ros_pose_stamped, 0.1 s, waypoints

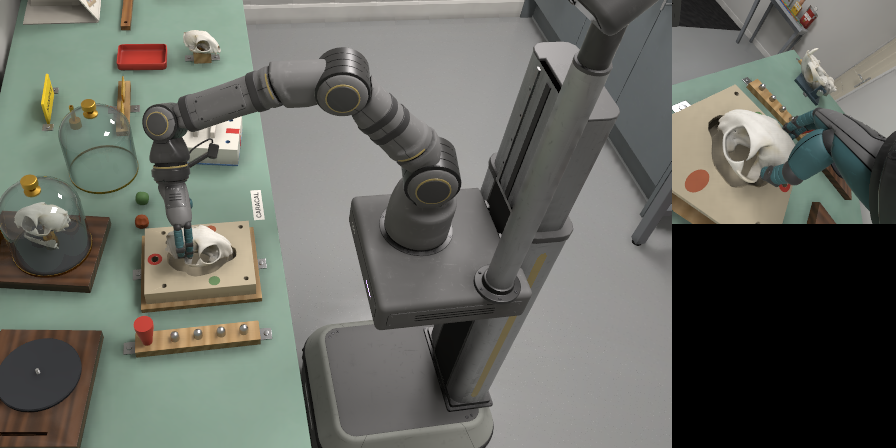R 514 29 96, 0 0 -100, 0 100 0, 49, tips 13 10 105, 19 74 107, 5 71 105. Base. Camera 456 855 1079, -17 -64 -75, -98 17 8
pose: {position: {x: 0.5145, y: 0.0292, z: 0.0956}, orientation: {x: -0.001, y: -1.000, z: 0.002, w: 0.001}}
gripper: {position: 0.0492}
thumb: {thumb_x: 0.0135, thumb_y: 0.0103, thumb_z: 0.1045}
index: {index_x: 0.0194, index_y: 0.0735, index_z: 0.1071}
middle: {middle_x: 0.0050, middle_y: 0.0706, middle_z: 0.1054}
base: {forward: 0.0000, left: 0.0000, turn_left: 0.000}

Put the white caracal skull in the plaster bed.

pose: {position: {x: 0.5145, y: 0.0289, z: 0.0913}, orientation: {x: 0.008, y: -0.999, z: -0.006, w: 0.031}}
gripper: {position: 0.0355}
thumb: {thumb_x: 0.0130, thumb_y: 0.0252, thumb_z: 0.1025}
index: {index_x: 0.0195, index_y: 0.0738, index_z: 0.1072}
middle: {middle_x: 0.0050, middle_y: 0.0557, middle_z: 0.1022}
base: {forward: 0.0003, left: 0.0002, turn_left: 0.001}
